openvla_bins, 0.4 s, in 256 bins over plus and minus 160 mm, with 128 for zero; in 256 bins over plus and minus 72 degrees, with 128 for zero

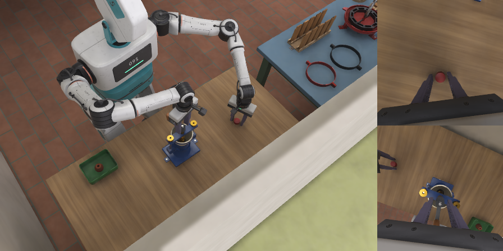R -27 4 1497, -4 49 87, -63 66 -41, 45. L 250 -25 1786, -4 49 87, -87 -45 21, 46. Base. Camera 1546, 4 -49 -87

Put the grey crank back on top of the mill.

121 114 90 128 125 122 91 128 128 128 128 128 128 92 128 128 128
